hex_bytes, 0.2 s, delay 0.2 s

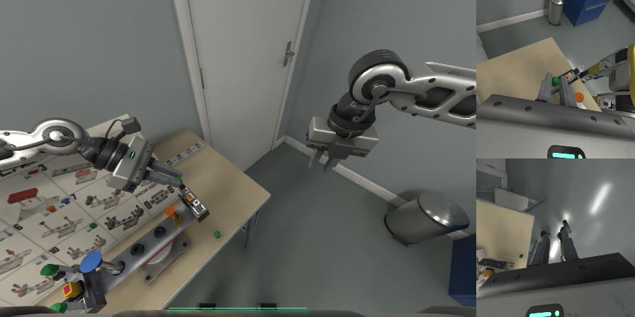R 201 306 243, 0 100 0, 96 0 -26, 24. L -155 329 223, 72 69 5, 7 0 -100, 16. Base. Head 0 49. Camera 1357, 0 75 66, 100 0 0

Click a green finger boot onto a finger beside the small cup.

800800800800800800C777D9801824800800800FFF800800800800800
